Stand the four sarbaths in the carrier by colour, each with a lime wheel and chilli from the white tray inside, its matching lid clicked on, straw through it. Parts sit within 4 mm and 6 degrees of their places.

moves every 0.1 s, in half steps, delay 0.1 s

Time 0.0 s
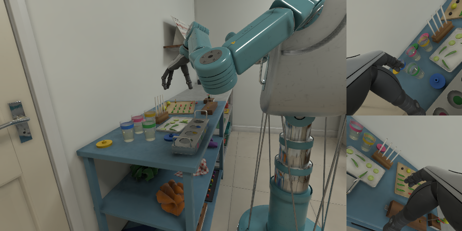C516 R559527535500600500415500553096t515488623i521606624m504606625e637501563 L501527452500600500585500448096t515512623i521394624m504394625e524508372

hold
B500500496
B500499485
B501498470
B502498457
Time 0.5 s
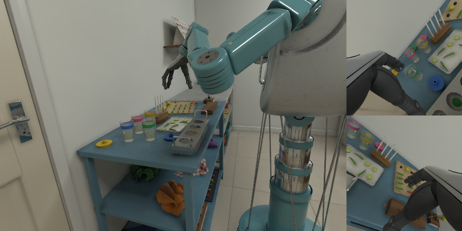C516 R562527538500600500417500555096t515488623i521606624m504606625e639501563 L502527456500600500583500445096t515512623i521394624m504394625e523508374

B502498446
B502497437
B502496432
B502496430
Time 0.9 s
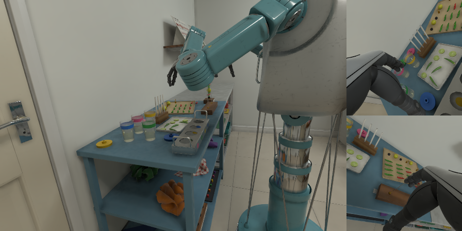C516 R580527549500600500428500569096t515488623i521606624m504606625e659501561 L507527479500600500572500431096t515512623i521394624m504394625e514508393

B501497432
B501497436
B502497444
B502498455
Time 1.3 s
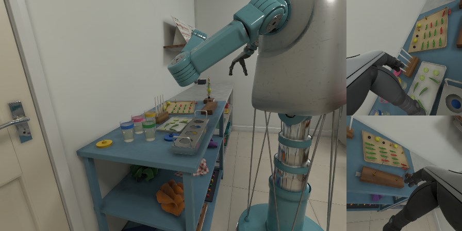C516 R607527559500600500445500584096t515488623i521606624m504606625e689501551 L519527507500600500555500417096t515512623i521394624m504394625e506508425

B501498467
B500499481
hold
hold
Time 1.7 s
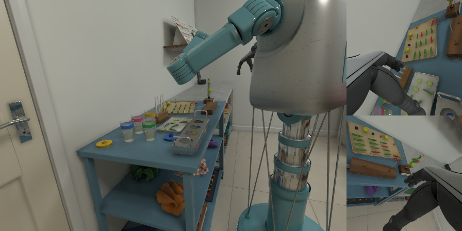C516 R615527560500600500451500587096t515488623i521606624m504606625e697501547 L524527515500600500549500413096t515512623i521394624m504394625e506508434

hold
hold
hold
R526502498500494500500 L483510486500502500500t500496501i500504501m500504500
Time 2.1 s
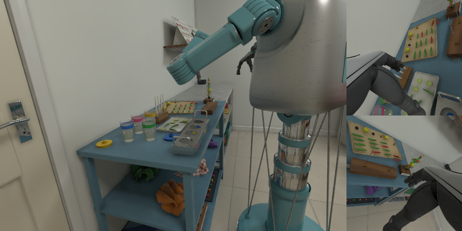C516 R614527560500600500451500587096t515488623i521606624m504606625e696501547 L524527514500600500550500413096t515512623i521394624m504394625e506508433

R556506497500484500500 L460522470500506500500m500505500
R583508497500474500500 L442532454500510500500i500505501m500505500
R600510496500468500500 L430538446500512500500t500494500i500506500m500505500
R607510494500464500500 L421542442500514500500m500505500
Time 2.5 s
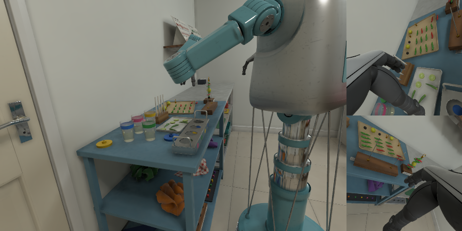C516 R628529560500600500439500579096t515488623i521606624m504606625e711497543 L515532507500600500545500411094t515508624i521399625m504399625e503506422

R607510494500462500500 L417544440500514500500t500496501i500501500m500501500
R606510495498462499500 L417546440500514500500t500492501i500504501m500503500
R600508496497466500500 L419546441500516500500t500499500i500501500
R583506499499476502500 L421544442500516500500i500501500m500502500
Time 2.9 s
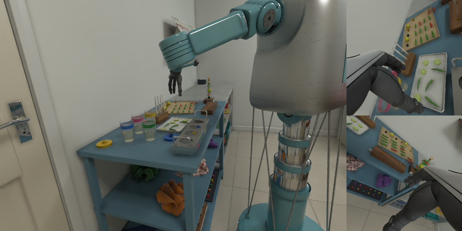C516 R650531558501600500420501560096t515488623i521606624m504606625e737472526 L497542494500600499535499406082t515501625i521404626m504402625e501493401

R560504501502484501500 L419542441500516500500
R530502502 L418544443500516500500
R510500502 L418544443502516501500
L420542444502514501500
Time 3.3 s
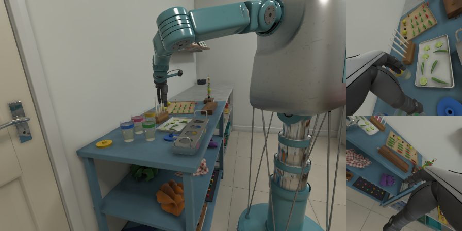C516 R661532559500600500414500551096t515488623i521606624m504606625e741456516 L480551482500600499523499403083t515502624i521404626m504404625e501480393

L424540445500512500500
L440532456500510500500
R498500499 L460522470
L480512484
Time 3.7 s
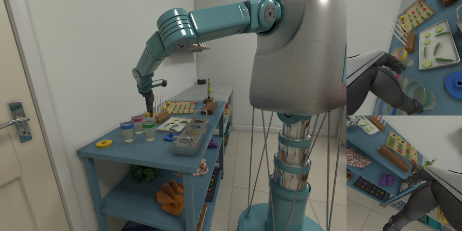C516 R661532559500600500414500551096t515488623i521606624m504606625e741455516 L465559471501600500515500401083t515502624i521404626m504404625e502481392

L495504494500502500500
hold
hold
L497522500499500502500
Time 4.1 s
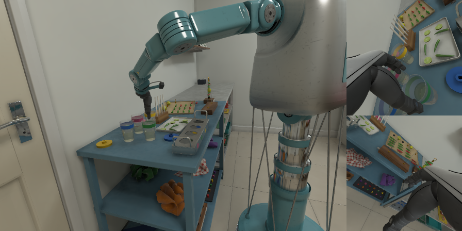C516 R661532559500600500414500551096t515488623i521606624m504606625e741456516 L464560470501600500514500401083t515502624i521404626m504404625e502482392

L494542501
L497550500
L500546500499500502500
L500536500
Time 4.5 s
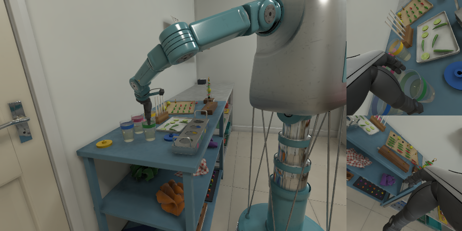C516 R661532559500600500414500551096t515488623i521606624m504606625e741456516 L463568470500600500514500401083t515502624i521404626m504404625e503489394

L500524500
L500512500
hold
hold
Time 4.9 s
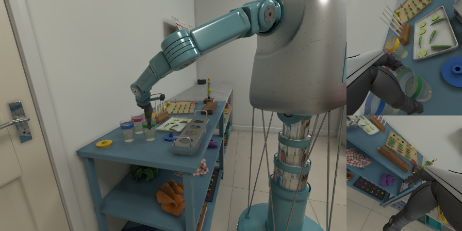C516 R661532559500600500414500551096t515488623i521606624m504606625e741456516 L463573470499600499514499401083t515502624i521404626m504404625e504493395

L500500500
Lt500497500i500502500m500503500
Lt500494500i500504500m500505500
Lm500505500
Lt500495500i500504500m500505500
Lt500495500i500504500m500505500
Lt500495500i500504500m500505500
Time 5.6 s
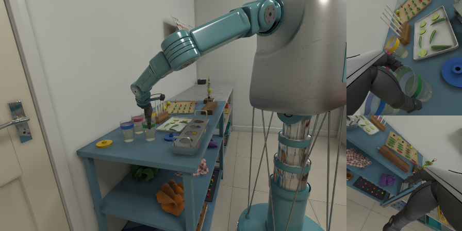C516 R661532559500600500414500551096t515488623i521606624m504606625e741456516 L463573470499600499514499401073t516497624i521408626m504409625e504494395

Lt500495500i500504500m500505500
Lt500495500i500504500m500505500
Lt500495500i500504500m500499500
Lt500501500i500504500
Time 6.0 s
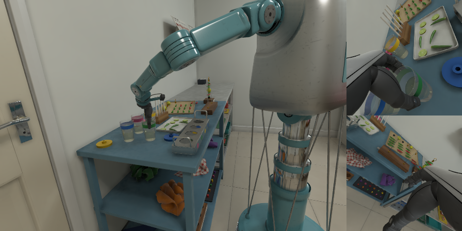C516 R661532559500600500414500551096t515488623i521606624m504606625e741456516 L463573470499600499514499401062t516491624i521413626m504414625e504494395

Lt500499500i501500500m500501500
Lt500495500i500502500m500503500
Lt500489500i500505500m500505500
Lt500489500i499506500
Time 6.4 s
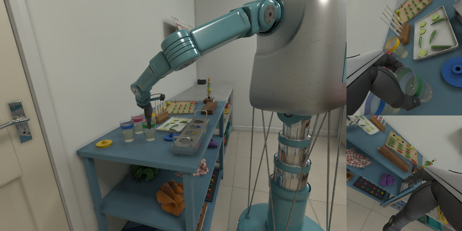C516 R661532559500600500414500551096t515488623i521606624m504606625e741456516 L463573470499600499514499401062t516491624i521414626m504414625e504494395

Lt500489499i499507499m500505499
Li500507500
L500498500i500507500
L503484500
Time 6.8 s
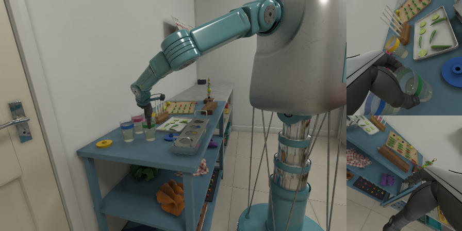C516 R661532559500600500414500551096t515488623i521606624m504606625e741456516 L463573470499600499514499401059t515489624i521415625m504415625e504494395

L508468499500502500500
L526460494500504500500
L550458488501508498500
L575462484501512498500
